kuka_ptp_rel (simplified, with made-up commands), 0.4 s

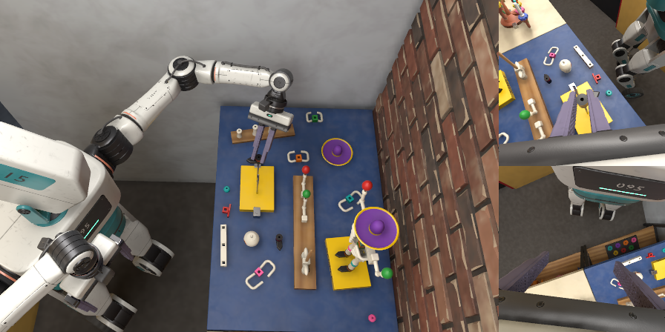R joints 149 23 -99 98 -35 98 -106, 297 -65 408, 0 0 -100, 0 100 0, 128. L joints 115 86 -108 70 129 -101 -94, 391 490 211, 9 -63 -77, -99 -11 -2, 20. Torso joints 317. Base. Camera 682 -97 1474, -21 39 -90, 86 50 1

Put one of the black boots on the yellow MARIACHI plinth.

L: PTP_REL {A1 -0.85, A2 0.28, A3 -0.31, A4 0.38, A5 0.15, A6 0.97, A7 -0.63}
L: GRIP(0.0)
